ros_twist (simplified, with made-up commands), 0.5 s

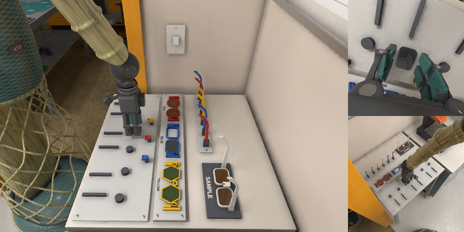R 645 -21 37, 0 0 -100, -36 93 0, 50. Base. Camera 990 -554 592, -26 72 -64, 94 34 0

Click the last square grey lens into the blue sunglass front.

twist: {linear: {x: 0.000, y: -0.001, z: -0.010}, angular: {x: 0.00, y: 0.00, z: 0.00}}
gripper: {position: 0.050}
cmd_vel: {linear: {x: 0.000, y: 0.000}, angular: {z: 0.000}}
